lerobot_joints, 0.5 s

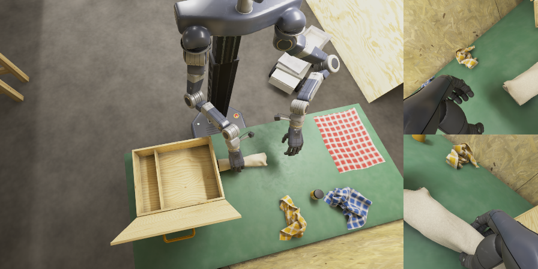R joints 19 12 -43 88 -3 -61 27, 505 -75 868, 0 9 -100, 100 3 0, 32, tips 16 22 124, 21 69 125, 4 69 125, -13 65 122, -28 67 109. L joints 63 59 -103 105 30 -55 50, 500 173 963, 6 -8 -100, -99 14 -7, 52, tips 15 -13 125, 21 -80 125, 4 -80 125, -13 -81 122, -27 -83 109. Torso joints 695. Base. Camera 774 -347 2060, -38 9 -92, 23 97 0
{"right_j1.pos": 18.8, "right_j2.pos": 12.3, "right_j3.pos": -43.4, "right_j4.pos": 87.8, "right_j5.pos": -3.0, "right_j6.pos": -60.8, "right_j7.pos": 27.2, "right_grip.pos": 34, "right_thumb_x.pos": 15.8, "right_thumb_y.pos": 21.9, "right_thumb_z.pos": 124.1, "right_index_x.pos": 20.9, "right_index_y.pos": 69.1, "right_index_z.pos": 125.1, "right_middle_x.pos": 4.1, "right_middle_y.pos": 69.4, "right_middle_z.pos": 124.7, "right_ring_x.pos": -12.8, "right_ring_y.pos": 65.1, "right_ring_z.pos": 121.6, "right_little_x.pos": -27.8, "right_little_y.pos": 66.8, "right_little_z.pos": 109.3, "left_j1.pos": 62.6, "left_j2.pos": 59.2, "left_j3.pos": -102.8, "left_j4.pos": 105.2, "left_j5.pos": 29.8, "left_j6.pos": -54.5, "left_j7.pos": 49.6, "left_grip.pos": 54, "left_thumb_x.pos": 14.8, "left_thumb_y.pos": -13.1, "left_thumb_z.pos": 124.6, "left_index_x.pos": 21.0, "left_index_y.pos": -80.2, "left_index_z.pos": 125.3, "left_middle_x.pos": 4.2, "left_middle_y.pos": -80.2, "left_middle_z.pos": 125.2, "left_ring_x.pos": -12.7, "left_ring_y.pos": -81.0, "left_ring_z.pos": 121.8, "left_little_x.pos": -27.2, "left_little_y.pos": -82.7, "left_little_z.pos": 109.1, "t1.pos": 694.8, "forward.pos": 0.0, "left.pos": 0.0, "turn_left.pos": 0.0}

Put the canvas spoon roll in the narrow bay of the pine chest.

{"right_j1.pos": 21.1, "right_j2.pos": 11.4, "right_j3.pos": -42.5, "right_j4.pos": 88.4, "right_j5.pos": -1.0, "right_j6.pos": -60.3, "right_j7.pos": 22.6, "right_grip.pos": 31, "right_thumb_x.pos": 15.2, "right_thumb_y.pos": 22.9, "right_thumb_z.pos": 124.3, "right_index_x.pos": 20.9, "right_index_y.pos": 68.7, "right_index_z.pos": 124.9, "right_middle_x.pos": 4.0, "right_middle_y.pos": 69.2, "right_middle_z.pos": 124.7, "right_ring_x.pos": -12.7, "right_ring_y.pos": 65.1, "right_ring_z.pos": 121.7, "right_little_x.pos": -27.7, "right_little_y.pos": 67.0, "right_little_z.pos": 109.3, "left_j1.pos": 62.5, "left_j2.pos": 59.2, "left_j3.pos": -102.8, "left_j4.pos": 105.2, "left_j5.pos": 29.8, "left_j6.pos": -54.5, "left_j7.pos": 49.6, "left_grip.pos": 54, "left_thumb_x.pos": 15.0, "left_thumb_y.pos": -12.9, "left_thumb_z.pos": 124.6, "left_index_x.pos": 21.1, "left_index_y.pos": -80.3, "left_index_z.pos": 125.9, "left_middle_x.pos": 4.2, "left_middle_y.pos": -80.2, "left_middle_z.pos": 125.2, "left_ring_x.pos": -12.7, "left_ring_y.pos": -80.6, "left_ring_z.pos": 121.8, "left_little_x.pos": -27.2, "left_little_y.pos": -82.8, "left_little_z.pos": 108.9, "t1.pos": 694.8, "forward.pos": 0.0, "left.pos": 0.0, "turn_left.pos": 0.0}
